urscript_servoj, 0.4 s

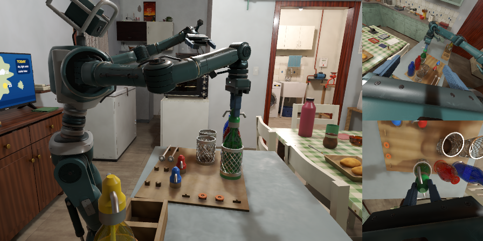R joints 89 56 -72 69 -97 106 -155, 525 -436 250, 0 0 -100, 23 97 0, 27. L joints 104 13 -70 38 -40 80 -58, 595 -8 500, -3 -93 -37, -100 4 0, 110. Torso joints 480. Base. Camera 37 -1167 421, 35 91 -23, 93 -36 2
servoj([1.5510, 0.9809, -1.2522, 1.2077, -1.6936, 1.8493, -2.7044]) # right
rq_move(193) # right
servoj([1.8127, 0.2287, -1.2250, 0.6562, -0.6905, 1.4014, -1.0175]) # left
rq_move(0) # left
set_torso([0.480])
set_base([0.000, 0.000, 0.0000])

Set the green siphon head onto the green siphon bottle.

servoj([1.5497, 0.9809, -1.2522, 1.2027, -1.6934, 1.8487, -2.7093]) # right
rq_move(218) # right
servoj([1.8138, 0.2279, -1.2252, 0.6548, -0.6904, 1.4025, -1.0167]) # left
